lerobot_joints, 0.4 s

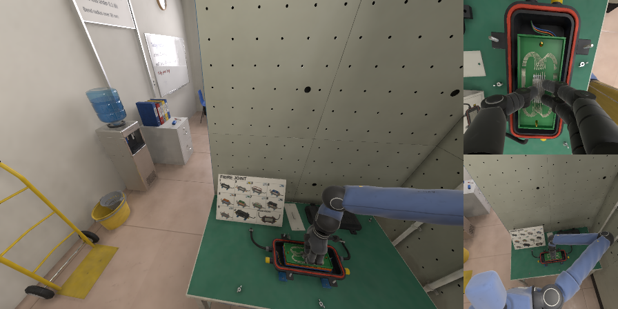R joints 84 55 -113 127 -70 -19 -22, 515 -297 140, -2 -1 -100, -100 -2 2, 4, tips 0 -16 175, 15 11 177, -15 11 177. Torso joints 896. Base. Camera 143 5 929, 81 12 -57, 14 -99 -1
{"j1.pos": 84.5, "j2.pos": 55.0, "j3.pos": -113.4, "j4.pos": 127.1, "j5.pos": -69.9, "j6.pos": -18.6, "j7.pos": -21.7, "grip.pos": 3, "thumb_x.pos": 0.0, "thumb_y.pos": -15.7, "thumb_z.pos": 175.0, "index_x.pos": 15.2, "index_y.pos": 11.3, "index_z.pos": 176.8, "middle_x.pos": -15.2, "middle_y.pos": 11.2, "middle_z.pos": 177.0, "t1.pos": 895.9, "forward.pos": 0.0, "left.pos": 0.0, "turn_left.pos": 0.0}

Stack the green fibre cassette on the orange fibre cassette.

{"j1.pos": 83.6, "j2.pos": 54.9, "j3.pos": -113.5, "j4.pos": 126.4, "j5.pos": -69.1, "j6.pos": -19.3, "j7.pos": -22.5, "grip.pos": 0, "thumb_x.pos": 0.0, "thumb_y.pos": 7.2, "thumb_z.pos": 163.0, "index_x.pos": 15.2, "index_y.pos": -5.8, "index_z.pos": 168.6, "middle_x.pos": -15.2, "middle_y.pos": -6.9, "middle_z.pos": 168.0, "t1.pos": 895.9, "forward.pos": 0.0, "left.pos": 0.0, "turn_left.pos": 0.0}
